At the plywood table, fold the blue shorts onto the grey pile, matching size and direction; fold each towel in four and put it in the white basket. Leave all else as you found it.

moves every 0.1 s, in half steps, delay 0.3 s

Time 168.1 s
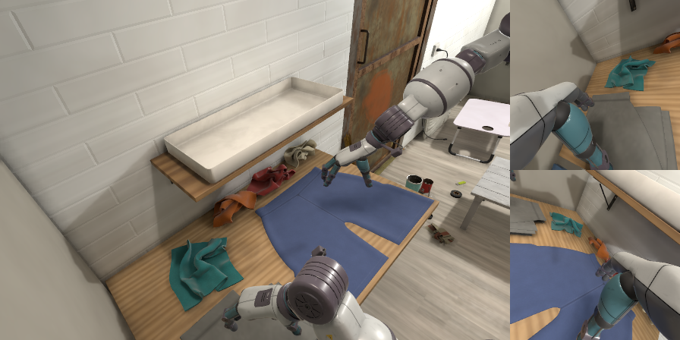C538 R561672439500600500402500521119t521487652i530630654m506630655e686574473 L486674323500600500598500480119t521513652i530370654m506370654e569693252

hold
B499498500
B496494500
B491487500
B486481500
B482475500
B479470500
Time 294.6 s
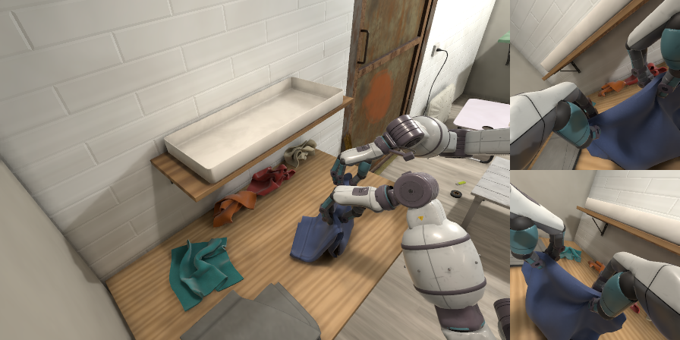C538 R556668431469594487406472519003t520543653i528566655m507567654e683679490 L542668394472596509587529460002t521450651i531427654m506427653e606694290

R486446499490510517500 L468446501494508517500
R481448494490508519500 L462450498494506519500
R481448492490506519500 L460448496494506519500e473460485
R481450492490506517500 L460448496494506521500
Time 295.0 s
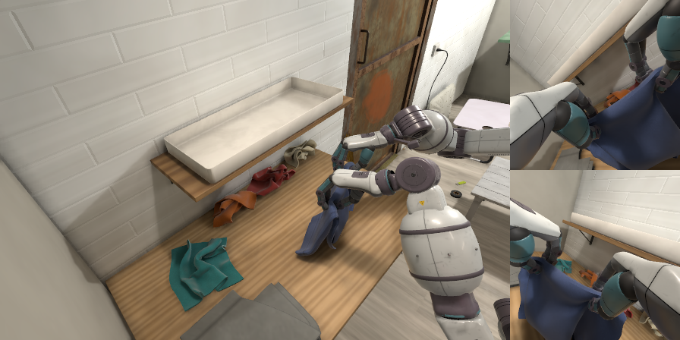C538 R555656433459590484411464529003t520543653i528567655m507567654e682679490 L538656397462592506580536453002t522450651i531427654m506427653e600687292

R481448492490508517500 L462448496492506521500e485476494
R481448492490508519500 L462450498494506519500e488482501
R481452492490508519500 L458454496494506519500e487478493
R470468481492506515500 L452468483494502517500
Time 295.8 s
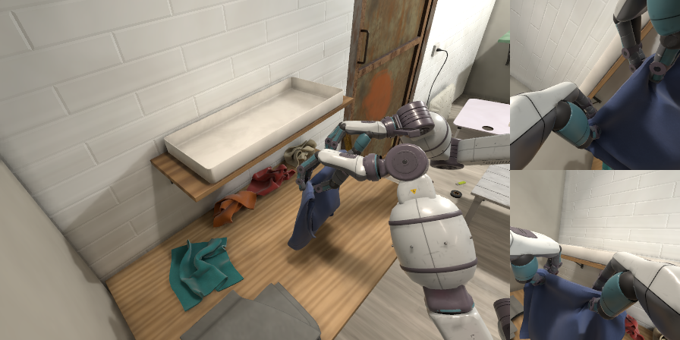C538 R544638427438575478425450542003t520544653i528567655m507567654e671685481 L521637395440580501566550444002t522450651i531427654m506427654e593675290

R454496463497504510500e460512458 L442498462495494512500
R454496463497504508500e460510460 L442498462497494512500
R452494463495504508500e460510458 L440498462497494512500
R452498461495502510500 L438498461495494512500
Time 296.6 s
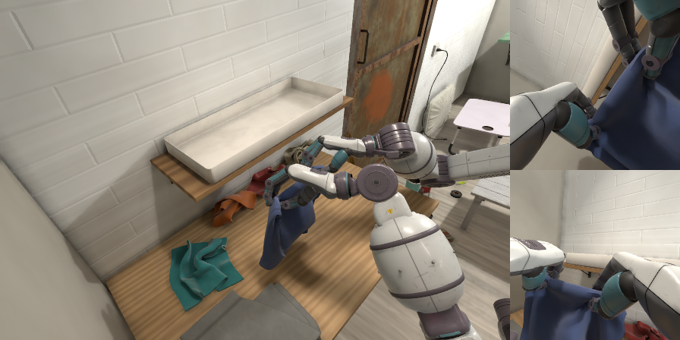C538 R522637411429567477432445548003t520544653i528567655m507567654e653690462 L497636381430571492562555444002t522450651i531427653m506427654e591672281

R454494461497502508500 L440498460495494512500
R456496463497500508500m500489495 L442500460495494510500
R458496463497498508500i501474489e473498467 L444500458
R458498463495496506500e475494469 L446500458497496506500
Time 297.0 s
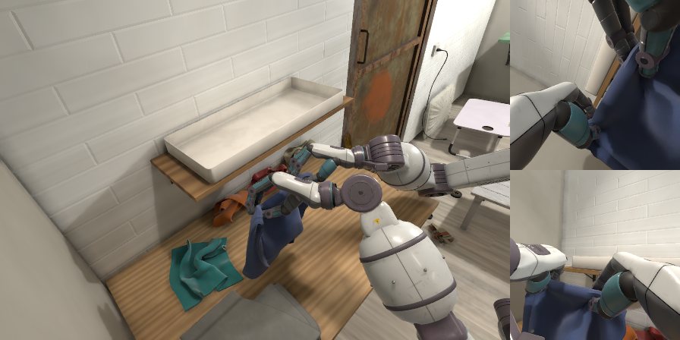C538 R512637402426563478436442551003t520544653i528567655m507567654e645692452 L486636373425565487560558445002t521450651i531427653m506427654e590670277

R458496463495496506500e475492469 L446500456497494506500
R458496463497496506500i501474488m501489495 L446498456497494506500
R458500463498496504500t505536485 L446500456497494506500
R458498463498496504500 L446500456497494506500
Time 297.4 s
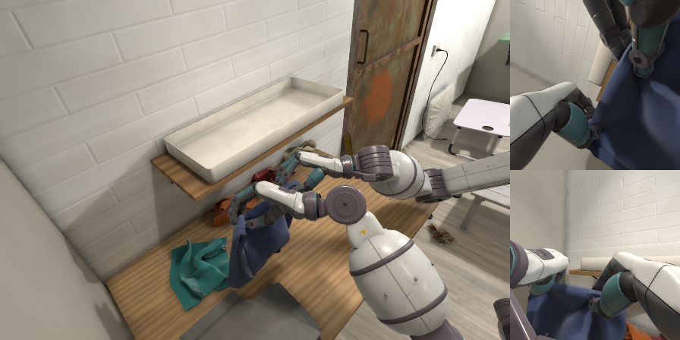C538 R501636393424559474437441551003t520543653i527567656m506566654e638691442 L474636365423562483560559445002t521450651i531428653m506427654e590667274

R458496461497496506500 L446500456497494506500
R458496461497494506500e476484479 L446500456497494506500
R458498461497494506500e474468501 L446500456495494506500
R458496463495494506500e474468499 L446500456495494506500
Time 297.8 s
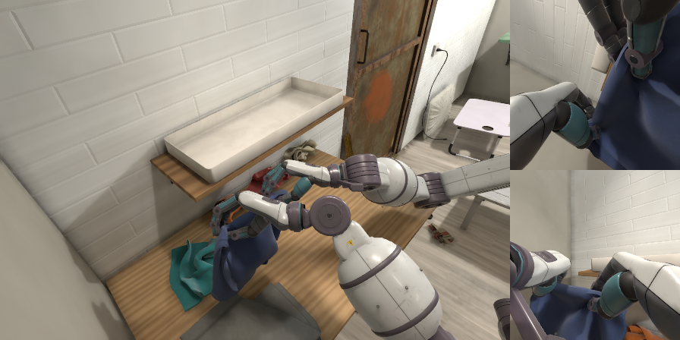C538 R492637386423558472437440550003t521543653i530567656m507567654e633690436 L465636358422560480560560446002t521450651i531428653m506427654e589666273

R460498464e476478481 L446498456497494506500
R460498462498496504500 L446502456497494506500
R458496461497494506500 L446502454497496506500
R458496463495494506500 L446500454497496506500e492480497
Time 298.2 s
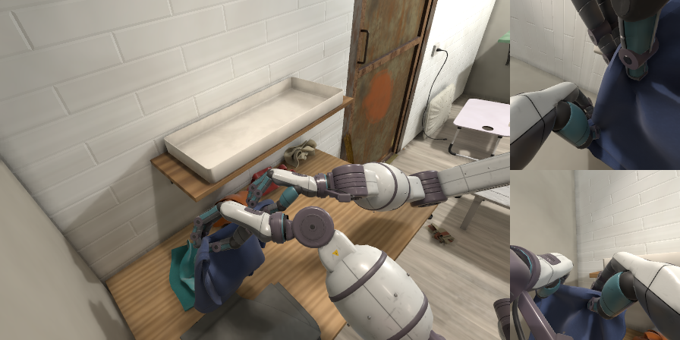C538 R482637377422554468437440549003t521543653i530567656m507567654e627684433 L455635350421557476560560447002t521450651i531428653m506427654e588663273

R461496468495496506500 L448498458497494506500e492478499
R478496480 L465500470e494484501
R497496494500498502500 L484502484498498502500e498494502
hold
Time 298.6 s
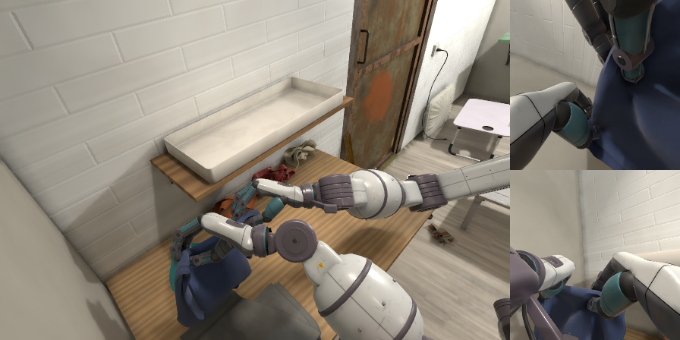C538 R473637369422552465437439548003t521543653i530567656m507566654e622681425 L445635342421555473560561448002t521450651i531428653m506427654e587660273

hold
hold
hold
hold
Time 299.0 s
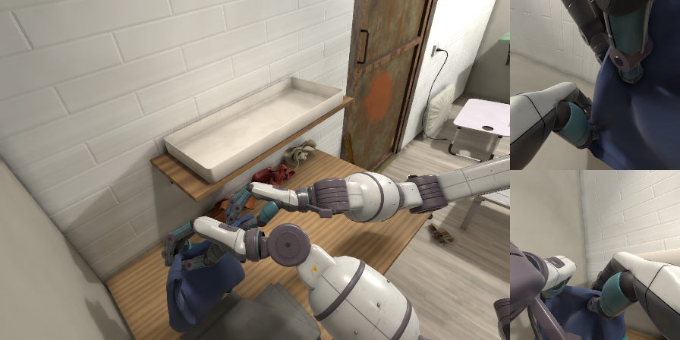C538 R471637367422551464437439548003t521543653i530567656m507566654e620679422 L443635341420554472560561448002t521450651i531428653m506427654e586658273

hold
hold
hold
hold
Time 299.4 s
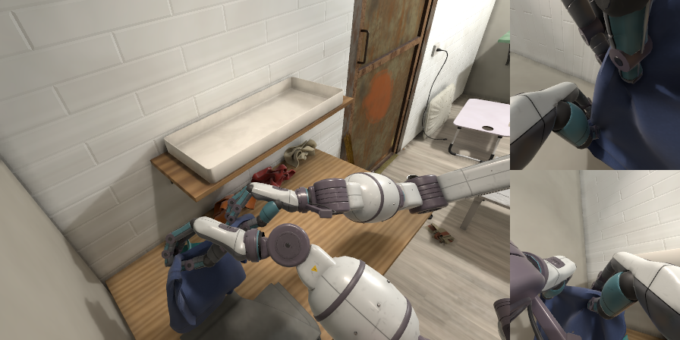C538 R470637367422551464437439548003t521543653i530567656m507566654e620679422 L442635340420554472560561448002t521450651i531428653m506427654e586658273

hold
hold
hold
hold
